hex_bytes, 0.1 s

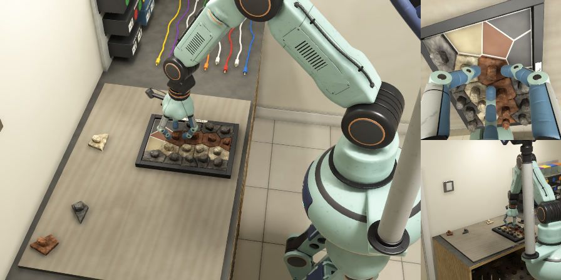R -91 1087 1041, -9 100 -1, 79 8 61, 38, tips 0 -27 146, 23 13 146, -23 13 146. Base. Camera 1145, 1 73 68, 100 -1 0

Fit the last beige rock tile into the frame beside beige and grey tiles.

8417A47B07F580B762AFD800800800800800800800800800800800800
